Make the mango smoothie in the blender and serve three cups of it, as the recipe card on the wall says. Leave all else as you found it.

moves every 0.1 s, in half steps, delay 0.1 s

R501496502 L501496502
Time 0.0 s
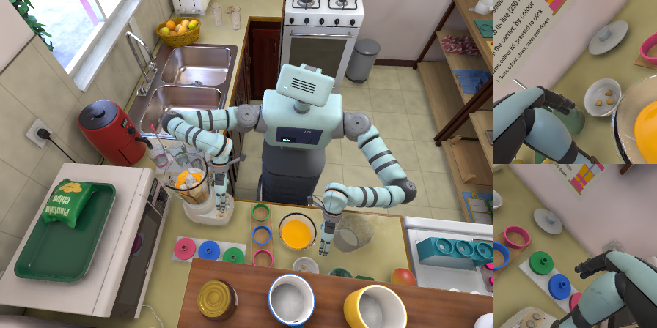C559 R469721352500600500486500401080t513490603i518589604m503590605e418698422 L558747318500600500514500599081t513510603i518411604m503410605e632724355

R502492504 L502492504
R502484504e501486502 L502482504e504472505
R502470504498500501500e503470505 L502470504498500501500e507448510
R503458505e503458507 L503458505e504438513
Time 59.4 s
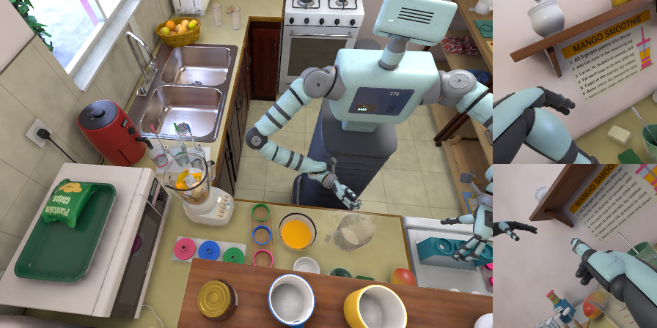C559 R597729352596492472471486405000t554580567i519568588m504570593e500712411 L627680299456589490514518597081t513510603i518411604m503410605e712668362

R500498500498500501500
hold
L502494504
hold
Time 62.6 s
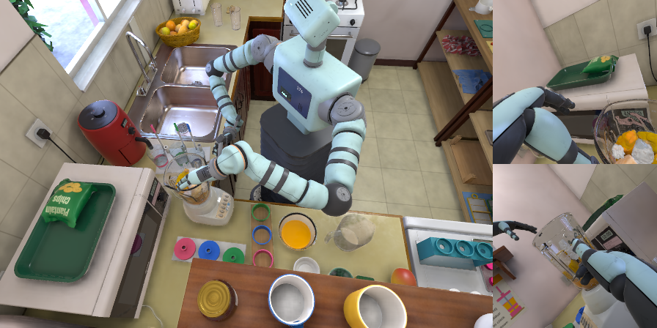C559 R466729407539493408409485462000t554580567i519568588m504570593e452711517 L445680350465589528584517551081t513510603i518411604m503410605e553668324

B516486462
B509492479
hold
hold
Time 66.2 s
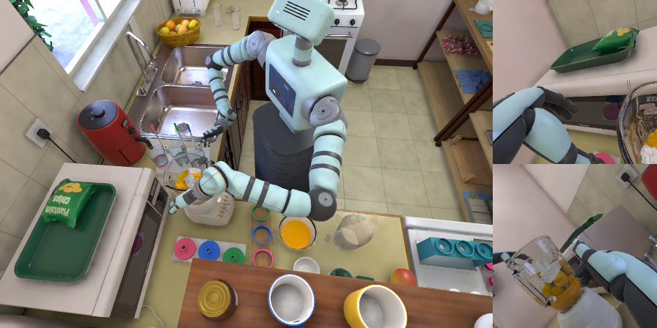C559 R456729416530493405405485471000t554580567i519568588m504570593e451711529 L441697332470593522578510562066t513500605i518421606m504421605e543671321

L543560411497478489500t500493500i500505500m500503500
L548560412496478490500t500506499i500495499m500498500
L551562415496478490500
L552564414499476490500
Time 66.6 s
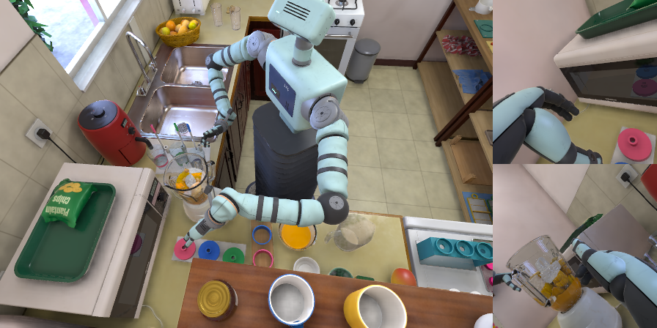C559 R456729416530493405405485471000t554580567i519568588m504570593e451711529 L451711312475595515566506575059t513495605i518425606m504424605e551674320

L553564415499476490500i500499500
L553562418496478490500
L558562419496478490500
L559562421497476489500
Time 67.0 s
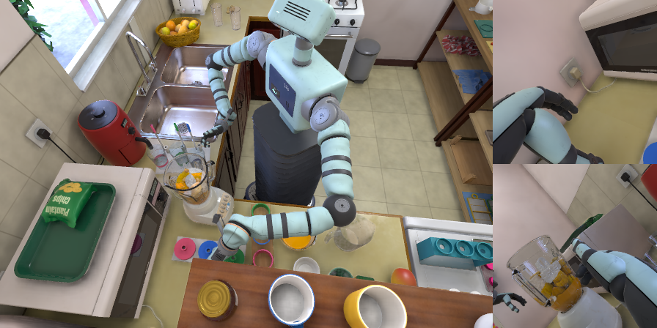C559 R456729416530493405405485471000t554580567i519568588m504570593e451711529 L463727292480597510553502585064t513499604i518422605m504423605e557677320

L560560422497476489500
L562558423496476490500
L563558425497474489500
L565556426496474487500
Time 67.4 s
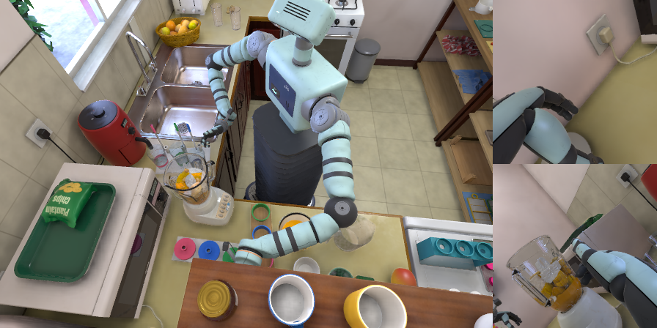C559 R456729416530493405405485471000t554580567i519568588m504570593e451711529 L476741274486599506536500593064t513499604i518422605m504423605e559681320

L565550429496474487500
L563546436497474489500
L556536446496478490500
L545526457494482492500
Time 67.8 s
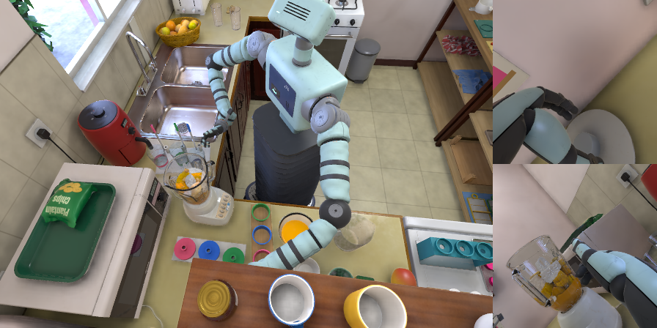C559 R456729416530493405405485471000t554580567i519568588m504570593e451711529 L491753258494600502517499599064t513499604i518422605m504423605e557687321

L532516473497488494500
L520508486499492496500
L507502496
L501496501
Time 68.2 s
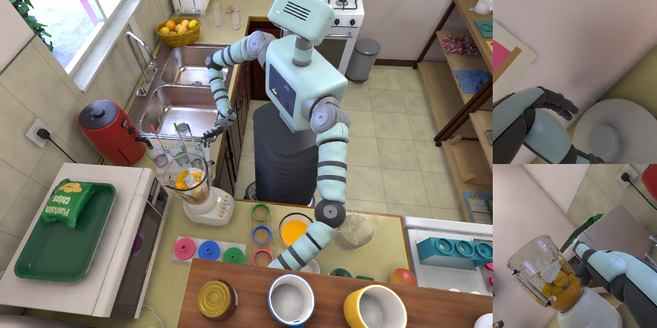C559 R456729416530493405405485471000t554580567i519568588m504570593e451711529 L497757252499600501509500600064t513499604i518422605m504423605e554690322

hold
hold
hold
hold
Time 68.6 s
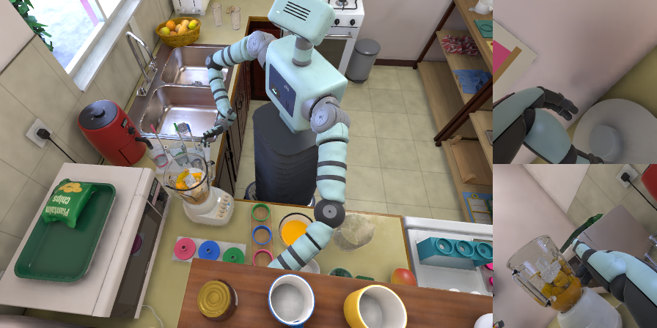C559 R456729416530493405405485471000t554580567i519568588m504570593e451711529 L497757252499600500509500600064t513499604i518422605m504423605e554690322

L499496504
hold
hold
hold
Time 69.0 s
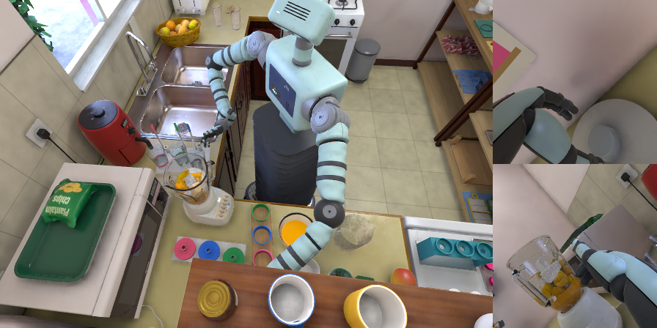C559 R456729416530493405405485471000t554580567i519568588m504570593e451711529 L497757252499600500509500600064t513499604i518422605m504423605e553690322

L501504504e494498500
L503516503
L501528501
L500536503
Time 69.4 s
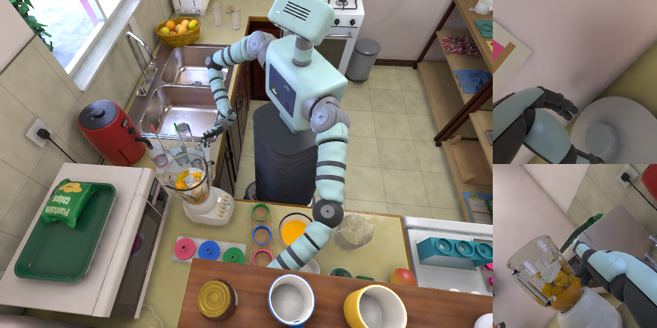C559 R456729416530493405405485471000t554580567i519568588m504570593e451711529 L497760252499600500509500600064t513499604i518422605m504423605e553690322

L500538503
L501534504
L501524504
L503514503
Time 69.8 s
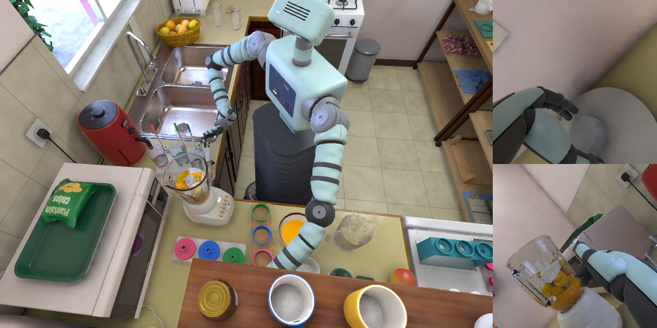C559 R456729416530493405405485471000t554580567i519568588m504570593e451711529 L497769252499600501509500600064t513499604i518422605m504423605e548696325

hold
L501498501
hold
hold
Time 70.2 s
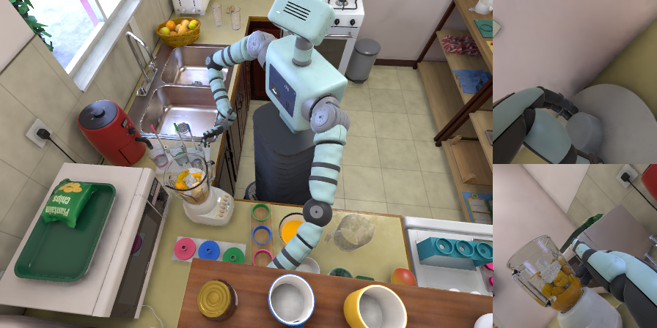C559 R456729416530493405405485471000t554580567i519568588m504570593e451711529 L497770252499600500509500600064t513499604i518422605m504423605e547697326

Lt500496500i500502500m500503500
Lt500494500i500505500m500505500
Lt500494500m500505500
Lt500494500i500505500m500505500
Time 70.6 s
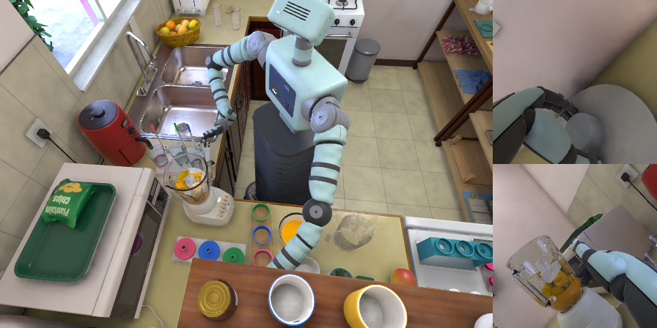C559 R456729416530493405405485471000t554580567i519568588m504570593e451711529 L497770252499600500509500600057t513495604i518426605m504426605e546697326

Lt500495500i500505500m500505500
Lt500495500i500505500m500505500
Lt500495500i500505500m500505500
Li500505500m500505500
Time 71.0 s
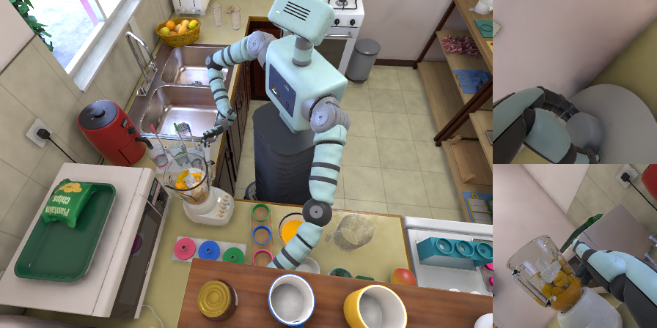C559 R456729416530493405405485471000t554580567i519568588m504570593e451711529 L497770252499600500509500600046t513489604i518431605m504432605e546697326

Lt499500500i500505500m500505500
Lt500501500i500499500m500502500
Lt501487498i500507499m500503499
Lt502472494i499515497m500506498
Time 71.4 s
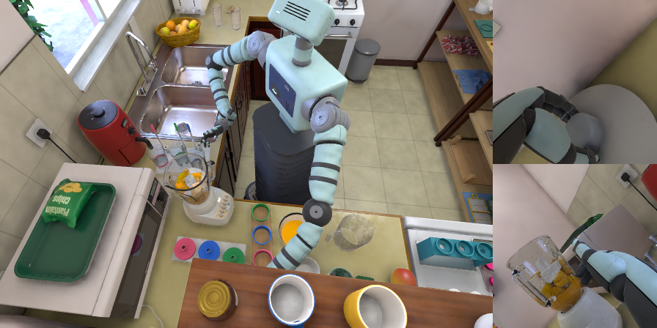C559 R456729416530493405405485471000t554580567i519568588m504570593e451711529 L497770252499600500509500600043t513490604i518433606m504435605e546697326

Lt503464489i499523494m500510497
Lm500511497
Lt503466488i500525493m500513496
hold
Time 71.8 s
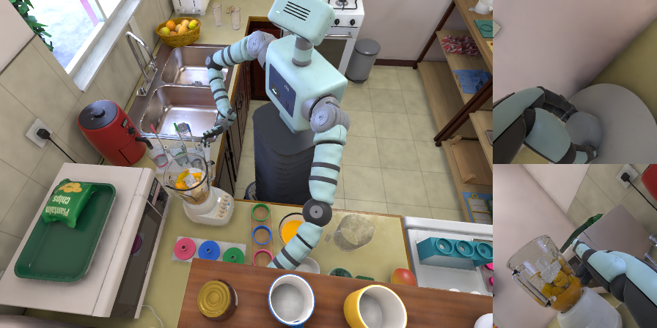C559 R456729416530493405405485471000t554580567i519568588m504570593e451711529 L497770252499600500509500600038t513485604i517434605m503435605e546697326

Li499525493
L501494504
L501488504
L500478503
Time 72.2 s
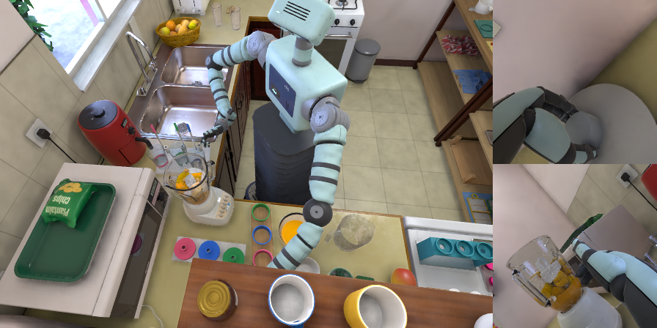C559 R456729416530493405405485471000t554580567i519568588m504570593e451711529 L497770252499600500509500600038t513485604i517434605m503436605e547697326

L499462504
L494446509500504500500
L484436513500508500500
L475430517500512500500
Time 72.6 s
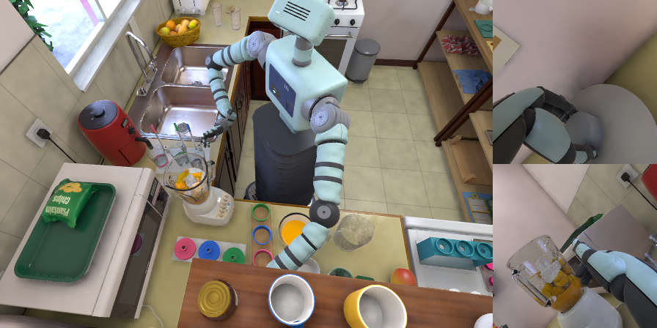C559 R456729416530493405405485471000t554580567i519568588m504570593e451711529 L496763252499600500510500599038t513485604i517434605m502436605e551693323

L466426523500516500500
L462422530500518500500
L458418540501522501500e510460490
L455416551501524501500e511456491
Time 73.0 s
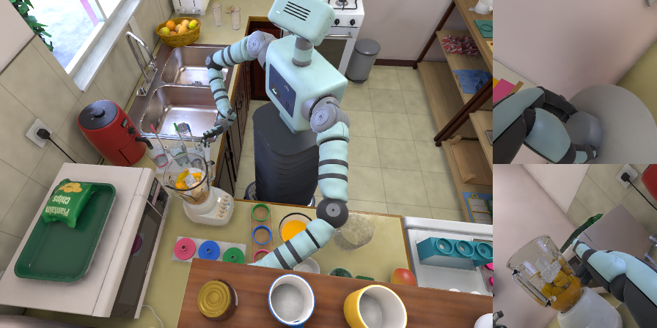C559 R456729416530493405405485471000t554580567i519568588m504570593e451711529 L488746258499600500523500597038t513485604i517434605m502436605e555686321

L452412562500524500500
L449412568500526500500
L449414574500526500500
L451418578501526501500
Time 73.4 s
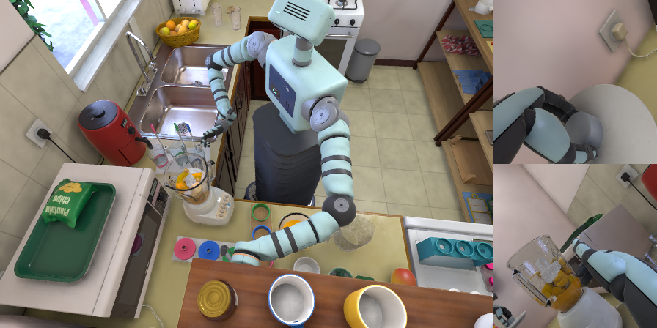C559 R456729416530493405405485471000t554580567i519568588m504570593e451712529 L477727271499600500542501591038t513485604i517434605m502436605e557676319

L452420582503526500500
L452422585501526499500
L452426588500526500500
L452430591501526501500
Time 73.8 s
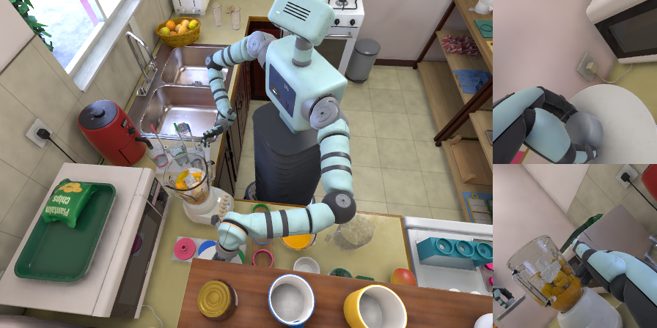C559 R456729416530493405405485471000t554580567i519568588m504570593e451712529 L466711289499600500559500581038t513485604i517434605m502436605e555670319

L452432594503526500500
L454434595503526500500
L458436596500526500500
L458438599500526500500
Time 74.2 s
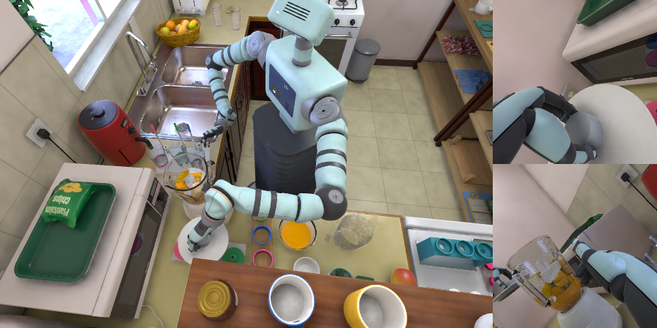C559 R456729416530493405405485471000t554580567i519568588m504570593e451712529 L456697309499600501573500568038t513485604i517434605m502436605e548666320

L459442601501526501500
L461448602501526501500
L462452603500526500500
L464456605500526500500
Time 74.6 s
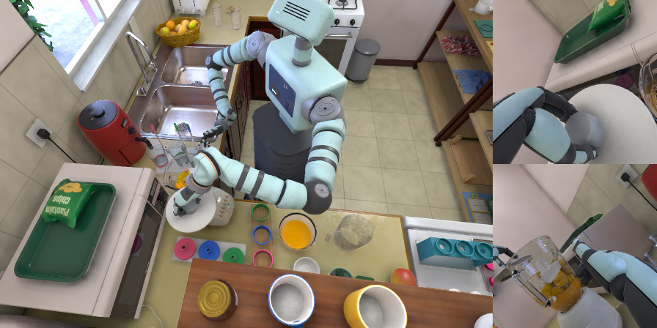C559 R456729416530493405405485471000t554580567i519568588m504570593e451712529 L446685331499600501586500552038t513485604i517434605m502436605e538662323

L468466606501526501500
L474476606501524501500
L482490598500522500500
L492502582500518500500
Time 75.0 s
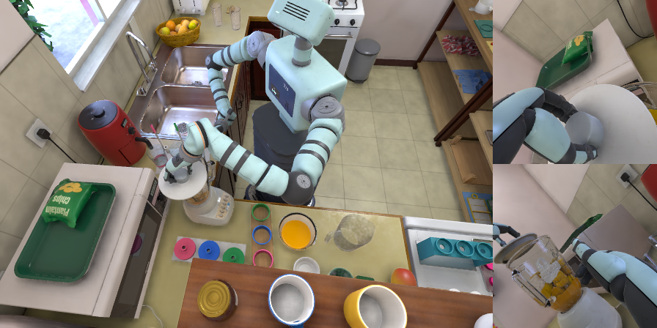C559 R456729416530493405405485471000t554580567i519568588m504570593e451712529 L439679354499600501594500535038t513485604i517434605m502436605e526658328

L497508557501514501500
L502506533503508500500
L504502516
Lt502466488m502513497
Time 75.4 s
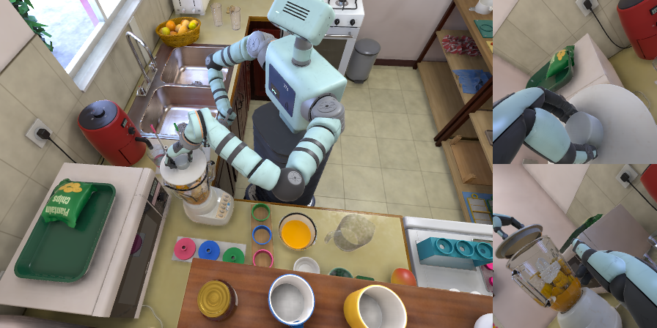C559 R456729416530493405405485471000t554580567i519568588m504570593e451712529 L438681365500600502596500526038t513485604i517434605m502436605e521659331

L503498500
hold
hold
hold
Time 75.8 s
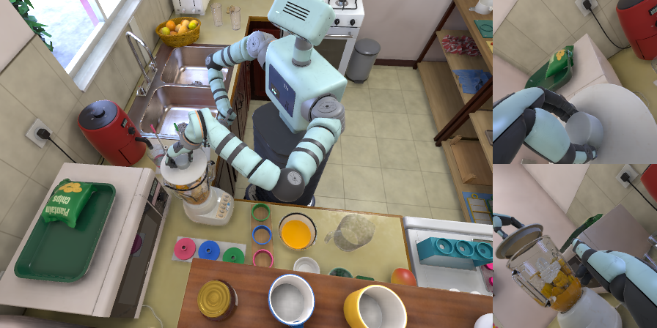C559 R456729416530493405405485471000t554580567i519568588m504570593e451712529 L438681366500600502596500526038t512485604i518434605m504435605e521659331

hold
L504498499
hold
hold
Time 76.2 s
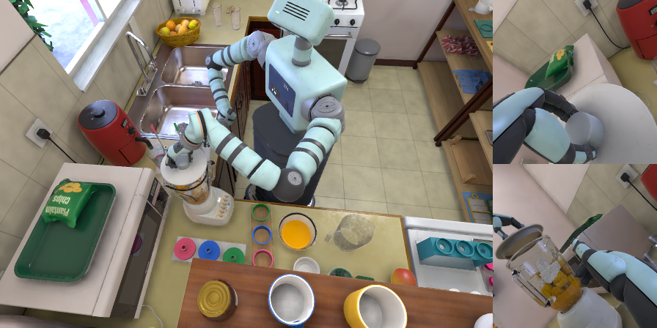C559 R456729416530493405405485471000t554580567i519568588m504570593e451712529 L439681365500600502596500526038t512485604i518434605m504435605e521659331

hold
L503504500
L501512501
L501520501
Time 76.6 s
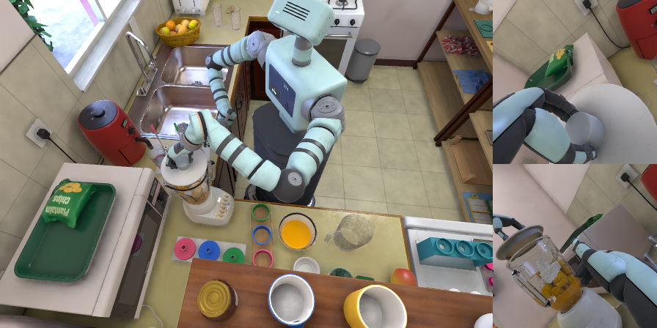C559 R456729416530493405405485471000t554580567i519568588m504570593e451712529 L439682365500600502596500526038t512485604i518434605m504435605e521659331

L501524499
L503520500
L504516501
L503512500t504466488
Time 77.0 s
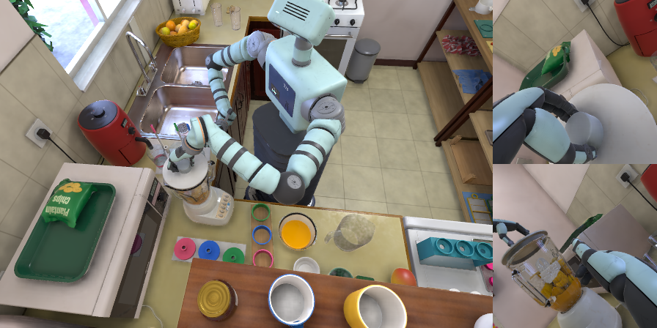C559 R456729416530493405405485471000t554580567i519568588m504570593e451712529 L438688365500600502596500526038t512485604i518434605m504435605e521662330

L501506501
hold
hold
hold
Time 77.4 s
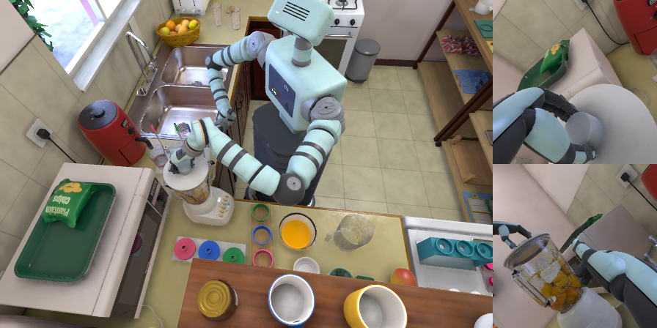C559 R456729416530493405405485471000t554580567i519568588m504570593e451712529 L438690365500600502596500526038t512485604i518434605m504435606e522664330

hold
hold
hold
hold
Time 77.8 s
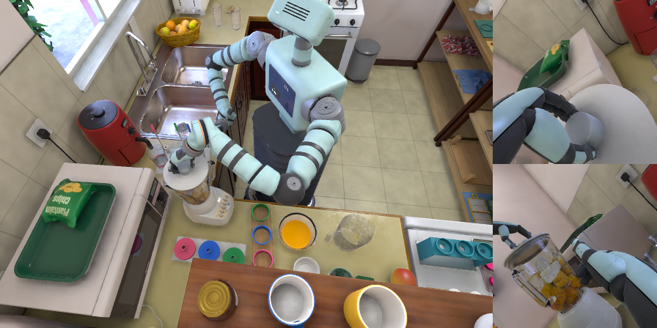C559 R456729416530493405405485471000t554580567i519568588m504570593e451712529 L438690365500600502596500527038t512485604i518434605m504435606e522664330

Lt506466488
hold
hold
L501496504
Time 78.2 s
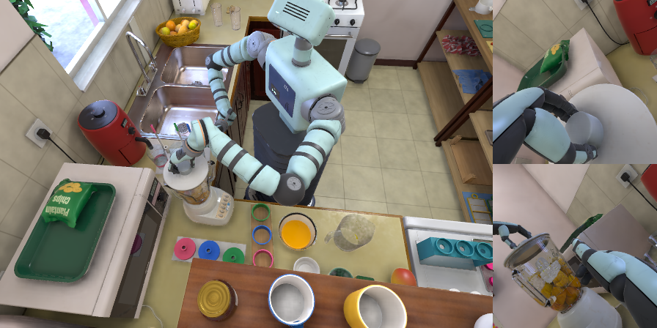C559 R456729416530493405405485471000t554580567i519568588m504570593e451712529 L438690365500600502596500526038t513485604i518434605m504435605e522664330

L500498503
L501502504
L500508506
L500516506
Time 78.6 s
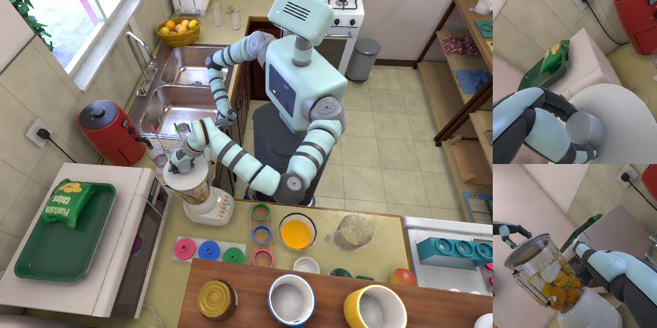C559 R456729416530493405405485471000t554580567i519568588m504570593e451712529 L438690365499600502596500526038t513485604i518434605m504436605e522664330

L500522503
L500526503t503466488m500513496
L500526503
hold
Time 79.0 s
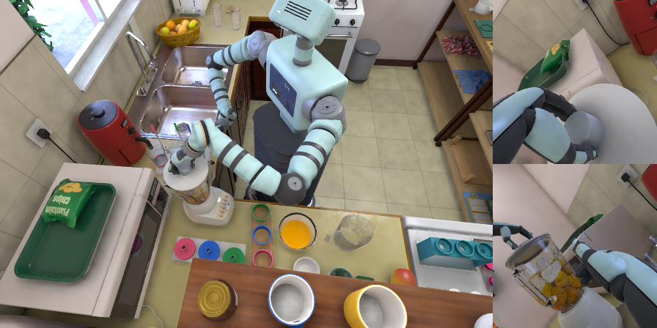C559 R456729416530493405405485471000t554580567i519568588m504570593e451712529 L438690365499600502596501527038t512485604i517434605m503436605e521665330

hold
hold
hold
hold
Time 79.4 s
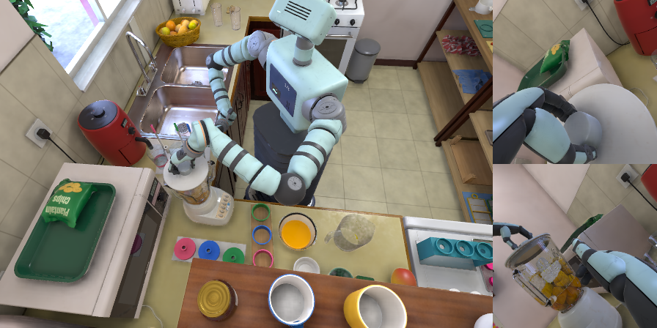C559 R456729416530493405405485471000t554580567i519568588m504570593e451712529 L438691365499600502596501527038t512486604i517434605m502436605e521665330

hold
hold
hold
hold
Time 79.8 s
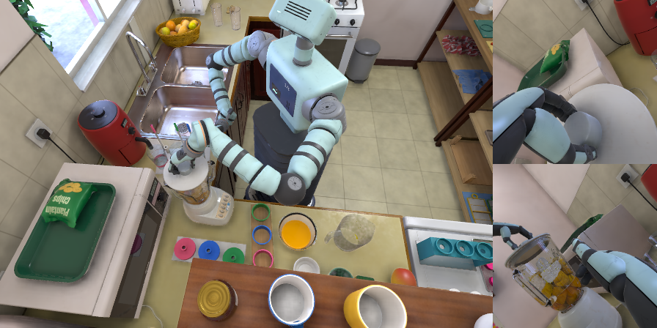C559 R456729416530493405405485471000t554580567i519568588m504570593e451712529 L438691365499600502596501527038t512486604i517434605m502436605e521665330

hold
hold
hold
Ri500502501
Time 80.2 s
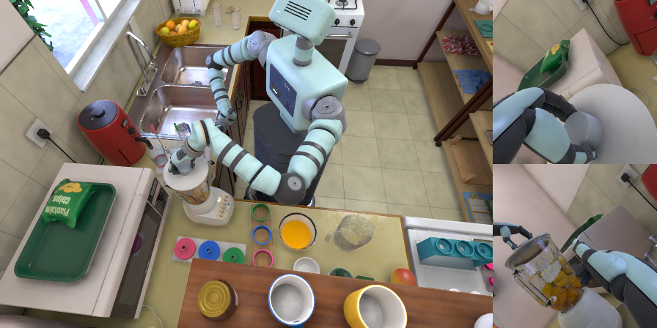C559 R456729416530493405405485471000t554580567i519568588m504570593e451712529 L438690365499600502596501527038t512486604i517434605m502436605e521665330

Rt499502499i500513506m500507504
Rt497504498i501532506m499525508
Rt494506496i503545496m499542504
Rt494505497i502536490m499547490
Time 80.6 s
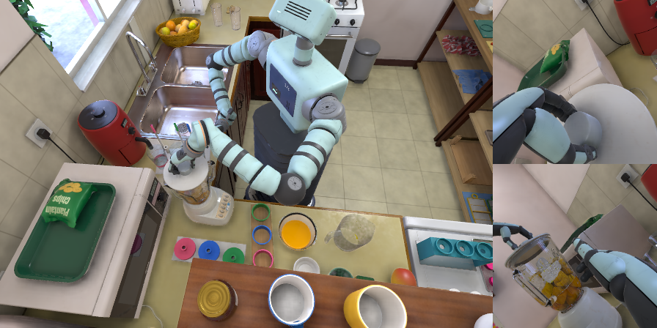C559 R456729416530493405405485471000t553583566i520589596m504585601e451712529 L438690365499600502596501527038t512486604i517434605m502436605e521665330

Rt495503498i502522487m500530489
Rm500515490
Ri500501500m500505496
Rt502494504i495483514m500487509
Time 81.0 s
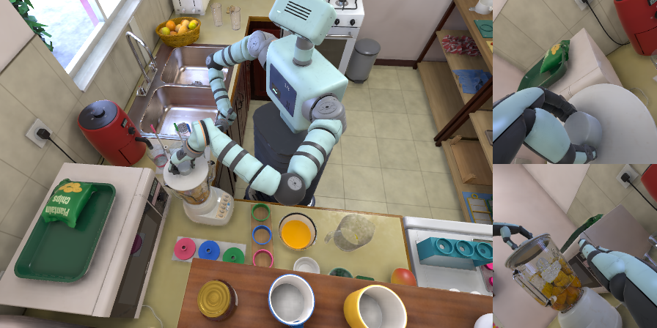C559 R456729416530493405405485471022t547587563i522619583m504624591e451712529 L438690365499600502596501527038t512486604i517434605m502436605e521665330

Rt499484509i492456525m499448515
Rt491472511i492433520m501419492
Rt479464504i497437508m502428463
Rt474464496i500462500m499461462
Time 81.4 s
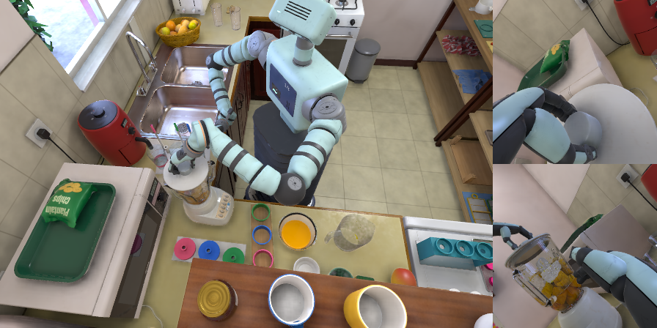C559 R456729416530493405405485471000t541568573i514567608m507560598e451712529 L438690365499600502596501527038t512486604i517434605m502436605e521665330

Rt482476495i500490498m499487474
Rt489486496i500497499
Rt494495499i500497499m501499496
Rt497499499
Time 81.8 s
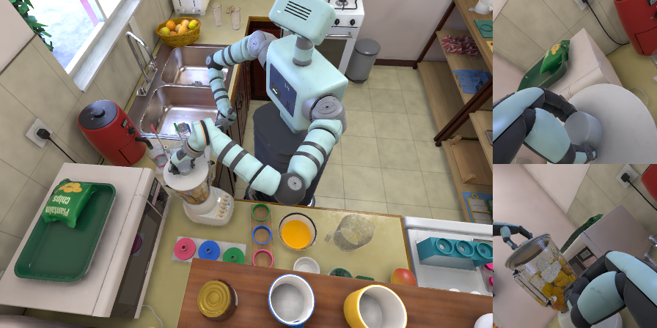C559 R456729416530493405405485471000t520539569i514543605m505536564e451712529 L438690365499600502596501527038t512486604i517434605m502436605e521665330

Rt499499499 L500524503499502499500t503470491i500521495m501511497
R501504496500496503500t499499499 L500522503t501487498i500509499m501505499
R507510490501490507500 L500520503t500501500i500499500m500499500
R515522482504478516500t499500500 L500516503i500499500
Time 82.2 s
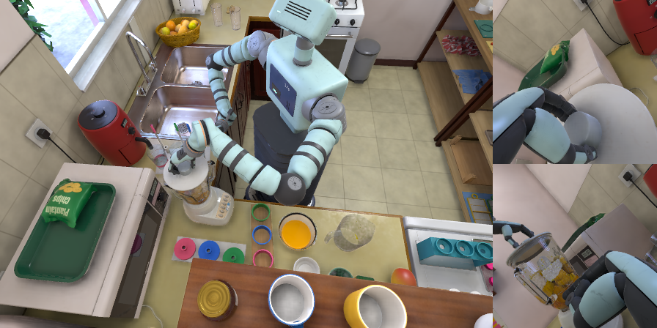C559 R457730415532493406406483469000t518537568i515540604m506536563e450712529 L438691365499600501597501526039t512486604i517434605m502435605e521665330

R524534473507468524500 L500508503501500499500t500501500i500499500m500499500
R532542465510460532500 L501498501t501502500i500498500m500498500
R539544457516454538500 L501488501t501504500i500495500m500495500
R545538452520456542500 L503472503t502511500i500489500m501489500
